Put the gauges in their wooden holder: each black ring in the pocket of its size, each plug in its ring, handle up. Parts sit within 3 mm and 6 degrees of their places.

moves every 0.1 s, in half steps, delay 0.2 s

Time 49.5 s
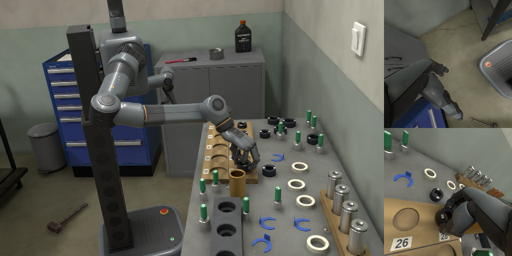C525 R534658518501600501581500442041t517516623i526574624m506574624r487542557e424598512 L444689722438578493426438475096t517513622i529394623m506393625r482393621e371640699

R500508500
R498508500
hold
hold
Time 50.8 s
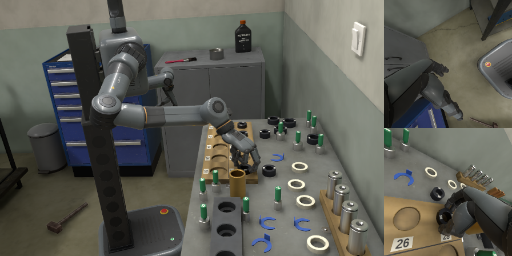C525 R534658519501600501581500442046t516514623i526577624m506577625r487542557e424599512 L444689722438578493426438475096t517513622i529394623m506393625r482393621e371640699

R557466561496472503500r500499505
R569474573496466503500i500502500r500499506
R572480579494464503500e588466496
R572482581494462501500i500501500r500500503e591460501
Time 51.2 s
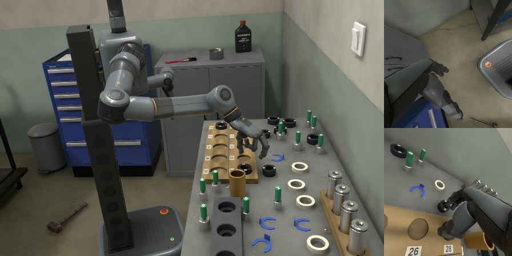C525 R543651529500600499590500456058t516509623i527583624m506584625r487541562e432595510 L444689722438578493426438475096t517513622i529394623m506393625r482393621e371640699

R570486579496464501500r500500502e584472508
R572490579496464501500e583492517
R572492579496462501500e578518523
R572492579496462501500e575536530
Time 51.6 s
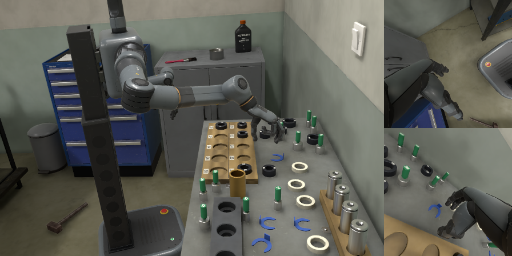C525 R558647546499600494598500482059t516509623i527584625m506584625r487540566e452588510 L444689722438578493426438475096t517513622i529394623m506393625r482393621e371640699

R572494583496462499500e576544538
R572492583496462499500
R570492585496462499500
R570492583496464499500
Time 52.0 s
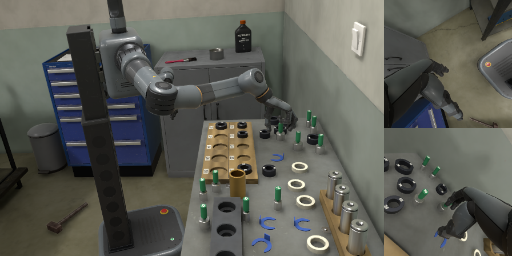C525 R574645563501599490599500510059t516509623i527584624m506584625r487540567e469593517 L444689722438578493426438475096t517513622i529394623m506393625r482393621e371641699

R570492583495464497500
R568494583495462497500
R568496583495462497500
R568496581495462497500
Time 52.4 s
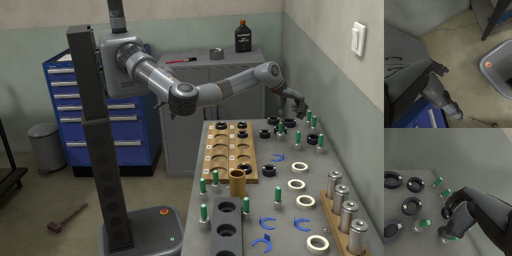C525 R589643580505599487593500537059t516509623i527584624m506585625r487540567e485600529 L445689722438578493426438475096t517513622i529394623m506393625r482393621e371641699

R568498581497464496500
R565502578497466496500
R554506567497470496500
R544508554497476496500
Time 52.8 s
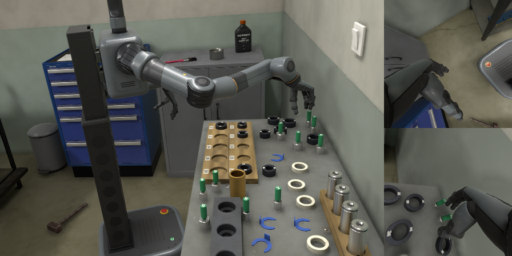C525 R604642598510598486579501561059t516509623i527584624m506585625r487540567e499601546 L444689722438578493426438475096t517513622i529394623m506393625r482393621e371641699

R527512535497484496500
R515512518499492496500
R505508507
hold
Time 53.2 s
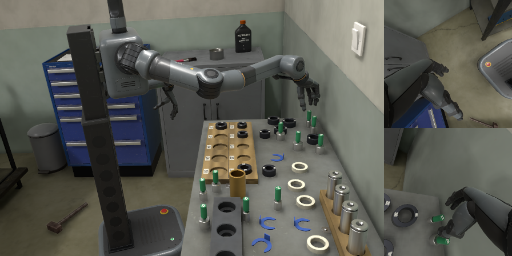C525 R612644608515598485569500573059t516509623i527584624m506585625r487540567e507599562 L444689723438578493426438475096t517513622i529394623m506393625r482393621e371641699

R500500500500500500500
hold
hold
R499514494t500503500i500497500m500497500
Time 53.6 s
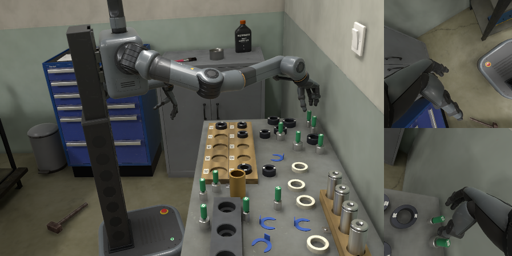C525 R613645608515598486568500573059t516509623i527584624m506585625r487540567e508599563 L444689722438578493426438475096t517513622i529394623m506393625r482393621e371641699

R499528490t500506500i499495500m500495500
R499532494i499495500m500495500
R500530500t500505500i500495500m500495500
R500524502t500504500i500495500m500495500
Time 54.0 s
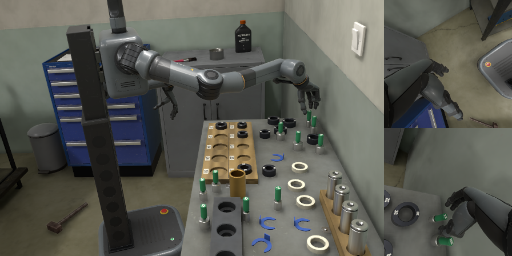C525 R613648607515598486568500573052t516513623i527581625m506581625r487540567e507600563 L444689722438578493426438475096t517513622i529394623m506393625r482393621e371641699

R500514500t500504500i500495500m500495500
Rt500504500i500495500m500495500
Rt500504500i500495500m500495500
R500500500t500504500i500496500m500495500
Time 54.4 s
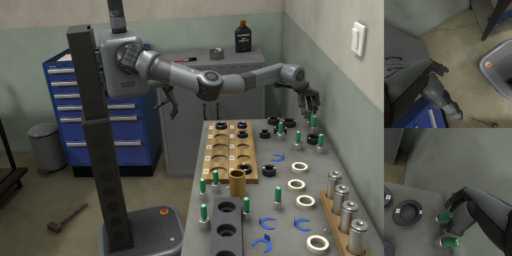C525 R613653607515598486568500573041t516517623i526575625m506575625r487540567e507602564 L445689723438578493426438475096t517513622i529394623m506393625r482393621e371641699

Rt500504500i500496500m500495500
Rt500504500i500496500m500495500
Rt500504500i500496500m500495500
Rt500504500i500495500m500494500
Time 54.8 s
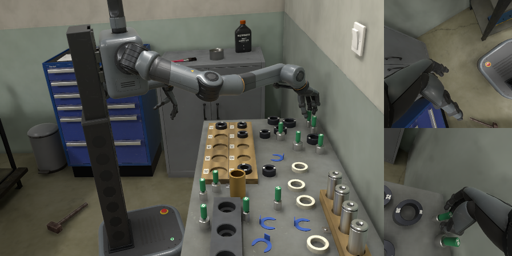C525 R613653607515598486568500573031t517522623i526570625m506569625r487540567e507602564 L444689722438578493426438475096t517513622i529394623m506393625r482393621e371641699

Rt500504500i500495500m500494500
Rt500504500i500495500m500494500
Rt500504500i500495500m500494500
Rt500505500i500495500m500494500
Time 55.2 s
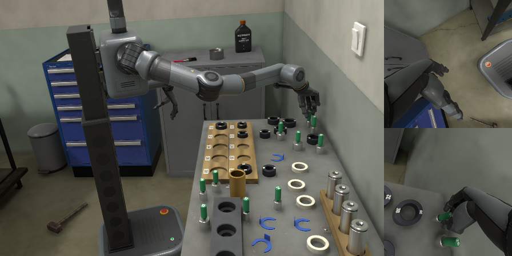C525 R613653607515598486568500573020t517527624i525564625m506562625r487540567e507602564 L444689722438578493426438475096t517513622i529394623m506393625r482393621e371641699

Rt500505500i500495500m500494500
Rt501500500i500495500m500499499
Rt500505499i500498499m500496498
Rt501516495i500494497m500492496r500500498
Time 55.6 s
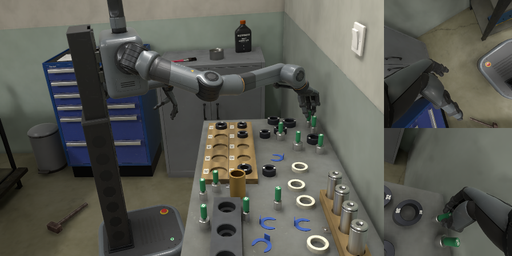C525 R613653607515598486568500573012t517529624i525559625m506557626r487540567e507602564 L444689722438578493426438475096t517513622i529394623m506393625r482393621e371641699

Rt502525492i499491496m500489495r500500497
Rt502520493i499492497m500491495
R498496500t502518494r500500497
R496484499500498500500m500490495r500500497
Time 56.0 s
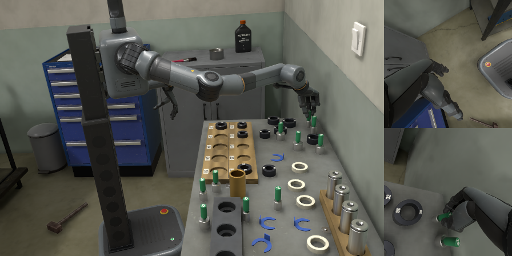C525 R613653607515598486568500573009t517532623i524558624m506556625r487540565e507602564 L445689722438578493426438475096t517513622i529394623m506393625r482393621e371641699

R487470496r500500497
R462462487500492500500
R430462479502486500500t502519494i499491497r500500497e464498412
R409468470502482500500t502521492i499489496m500489494e449494398
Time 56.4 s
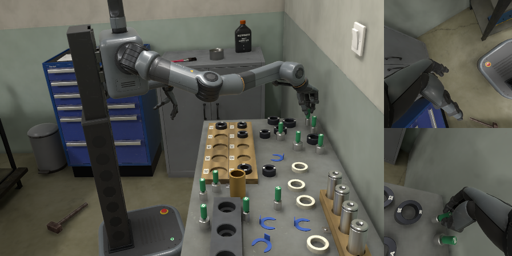C525 R611649607516598486567500574009t517532623i525558624m506556625r487540561e506601562 L445689723438578493426438475096t517513622i529394623m506393625r482393621e371641699

R399474468502480500500t502524491i499488496m500487494r500501497
R397482468502478500500t503525490i499488495
R395486470502478500500
R395490470502478500500m500487493r500501499
